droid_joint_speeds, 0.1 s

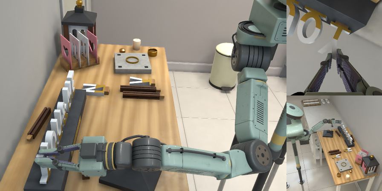R joints -85 58 60 86 -88 -38 7, 848 400 932, 98 -11 -16, 3 91 -42, 12. Torso joints 613. Base. Camera 673 947 1489, -7 -83 -55, -100 4 7

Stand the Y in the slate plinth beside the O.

[0.00, -0.03, 0.00, -0.02, -0.02, 0.00, 0.06, 1.00, 0.000, 0.000, 0.000, 0.00]
